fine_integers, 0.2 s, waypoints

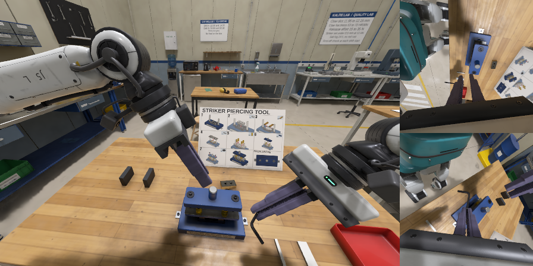R 344 -107 191, -1 60 -80, 67 60 44, 5. L 368 24 264, 0 -45 -89, 95 28 -14, 20. Base. Camera 160 10 499, 86 9 -51, 11 -99 0
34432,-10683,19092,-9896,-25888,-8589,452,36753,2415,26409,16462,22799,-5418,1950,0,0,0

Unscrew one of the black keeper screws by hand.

34131,-12428,17759,-5557,-28635,-7991,0,37368,3100,25150,21051,18795,-3622,1950,-16,0,-2
